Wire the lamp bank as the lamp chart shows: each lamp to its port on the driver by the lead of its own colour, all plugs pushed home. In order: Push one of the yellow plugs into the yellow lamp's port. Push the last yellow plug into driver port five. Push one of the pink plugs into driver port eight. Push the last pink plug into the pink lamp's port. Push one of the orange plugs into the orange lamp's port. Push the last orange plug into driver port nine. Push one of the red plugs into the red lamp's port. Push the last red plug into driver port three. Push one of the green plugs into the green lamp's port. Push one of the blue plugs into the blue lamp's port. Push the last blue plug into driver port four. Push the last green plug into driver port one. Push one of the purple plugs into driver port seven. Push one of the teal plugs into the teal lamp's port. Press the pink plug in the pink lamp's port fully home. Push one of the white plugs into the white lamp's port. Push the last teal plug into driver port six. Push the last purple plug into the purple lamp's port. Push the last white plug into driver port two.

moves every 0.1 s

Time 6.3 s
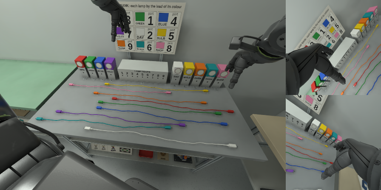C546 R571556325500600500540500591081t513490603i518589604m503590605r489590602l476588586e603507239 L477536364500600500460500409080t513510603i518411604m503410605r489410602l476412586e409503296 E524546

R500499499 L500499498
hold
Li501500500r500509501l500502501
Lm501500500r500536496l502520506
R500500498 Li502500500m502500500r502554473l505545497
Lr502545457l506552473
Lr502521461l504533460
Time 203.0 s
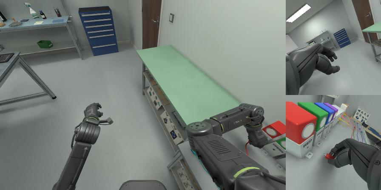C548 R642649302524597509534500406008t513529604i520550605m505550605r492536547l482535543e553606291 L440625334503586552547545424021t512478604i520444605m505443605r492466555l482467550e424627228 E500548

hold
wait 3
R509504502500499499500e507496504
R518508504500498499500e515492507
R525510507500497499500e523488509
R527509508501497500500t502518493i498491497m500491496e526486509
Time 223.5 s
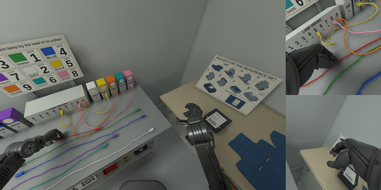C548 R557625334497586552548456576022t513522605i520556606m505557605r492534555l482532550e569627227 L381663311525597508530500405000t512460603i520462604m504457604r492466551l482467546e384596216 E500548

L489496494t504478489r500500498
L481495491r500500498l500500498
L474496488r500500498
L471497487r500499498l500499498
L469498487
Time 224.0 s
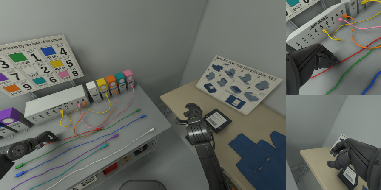C548 R557625334498586552548456576022t513522605i520556606m505557605r492534555l482532550e570627227 L372662308525597507530499405000t512458603i520461604m504458604r492466548l482466544e382591215 E500548

L470499488t501495498i498502499m501503499
L472499489r500499501l500500501
L479499491t501493497i498504498m500504498
Lt501494497i498504498m500504498r500499499l500499499
L496499497t500500499i500501500m499501500
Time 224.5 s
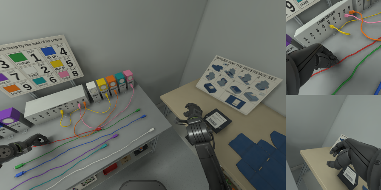C548 R557625334498586552548456576022t513522605i520556606m505557605r492534555l482532550e570627227 L363662304525597507530500405000t512459603i520459605m505457605r492464548l482465543e381589215 E500548

Lt500502499i501500500m499500500r499500500l501500500
Lt499501499r500501502l501501502
hold
hold
L502499500500499502500t500504501i502494502m500496501r500500502l500500501
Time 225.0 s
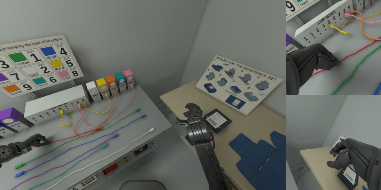C548 R557625334498586552548456576022t513522605i520556606m505557605r492534555l482532550e570627227 L362662304525597507531499405000t512461602i520461605m504457605r492465550l482466545e381589215 E500548

L503499500499499503500t499513501i502488502m500490501r500502503l501502502
L504498500499499504500t499517501i502483502m500486501r500502503l500501504e496492500
L504498500499499505500i501485501r500502503
L504498500499499505500t501508500i500491499m501494500r500500502
L504498500498499505500i499496499l500500501
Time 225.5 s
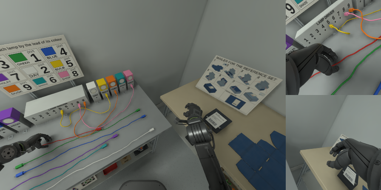C548 R557625334498586552548456576022t513522605i520556606m505557605r492534555l482532550e570627227 L363662304519598506532500405022t511478603i522443607m504443606r492467554l482467549e380587215 E500548

L504498501498498504500t501501501i498500499m501500500r500499501l500500501
L504498501499498505500
L504498501499499505500t501499501m501501499r500499501
L503498500499499505500
L503498500499499504500
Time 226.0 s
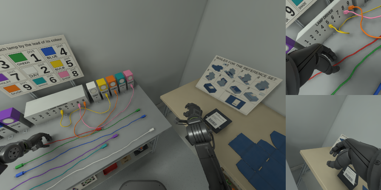C548 R557625334498586552548456576022t513522605i520556606m505557605r492534555l482532550e570627227 L364661305512599504534500406021t512478605i520444606m506444605r492466555l482467550e381588214 E500548

L503498500498499504500
L504498500498499505500
L504498501498499505500
L504500500499498505500
L504502501499499505500
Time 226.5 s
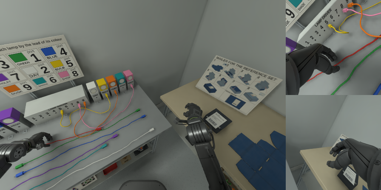C548 R557625334498586552548456576022t513522605i520556606m505557605r492534555l482532550e570627227 L365661305506600502536500407021t512477605i520444606m506444605r492466555l482467550e383591213 E500548

L504506500
L504509501
L503508500
hold
Lt500496500i500505500m500503501
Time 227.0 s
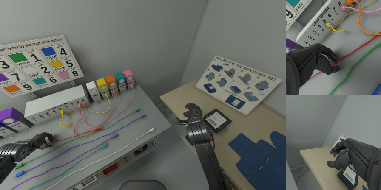C548 R557625334497586552548456576022t513522605i520556606m505557605r492534555l482532550e569627227 L365663306503600502536500407021t512477604i520444606m506444605r492466555l482467550e384594214 E500548

Lt501495500i500507499m500504500
Lm500505500
Lt501494500i500507500m500505500
Lt501494500m500505500
Lt501493499i500505500m500505500
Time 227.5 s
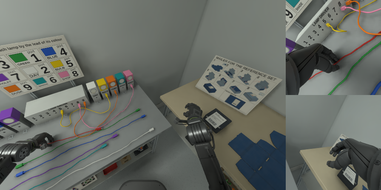C548 R557625334497586552548456576022t513522605i520556606m505557605r492534555l482532550e569627228 L366663306503600501536500407010t512475605i520453606m506451605r492466555l482467550e384594214 E500548

Lt501492499i499507499m500505500
Lt501491499m500505500
Li500505499m500505500
Lt500492499i500504499m499505500
Lt500492499m499506500
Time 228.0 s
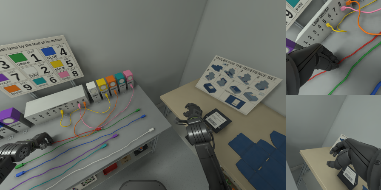C548 R557625334497586552548456576022t513522605i520556606m505557605r492534555l482532550e569627228 L366663306503600501536500407000t512470606i520460605m505458606r492466555l482467550e384594214 E500548

Lt500491499
Lt501490499
Li499502499m500502499
Lt502483494i498506498m499506496r500500499l500500499
Lt503472489i496509496m499511493r500500497l501500498
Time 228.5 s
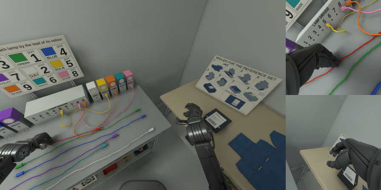C548 R557625334497586552548456576022t513522605i520556606m505557605r492534555l482532550e569627228 L366663306503600502536500407000t511467606i520463604m504460606r492466555l482467549e384594214 E500548

L495501498t504467485i495511494m498514491
L488498495i495509495l501500498
L480496492r500500498l500500498
L474497488t504470486r500500498
L470497486r499500498l500500498e488479500
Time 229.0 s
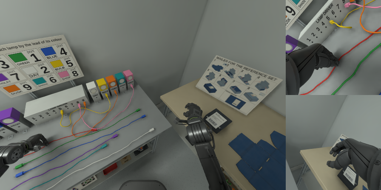C548 R557625334498586552548456576022t513522605i520556606m505557605r492534555l482532550e570627227 L360663302504600502536500407000t512465606i520464603m506460606r492466551l482467546e383590213 E500548

L469498485m497514492r499500498e487478502
L470498486r500500498l500499498e488480504
L472499487r500499498e491483504
L479499490500499501500r500499498e494488503
L487499494l500499499e497494502
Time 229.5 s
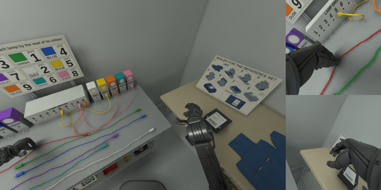C548 R557625334498586552548456576022t513522605i520556606m505557605r492534555l482532550e570627227 L348662298503600502536500407000t512465606i520464603m506460606r492465548l482466544e378583214 E500548

L495499497r500499499
Lr500499499l500499499
hold
Lr500499499
L499499499
L491499500
L481499500
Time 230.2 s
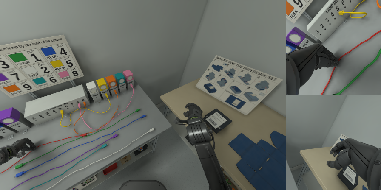C548 R557625334498586552548456576022t513522605i520556606m505557605r492534555l482532550e570627227 L346662297503600502536500407000t512465606i520464603m506460606r492464547l482465543e377582215 E500548

L472499501
L467499500
L465498501
L466499500
L469499500
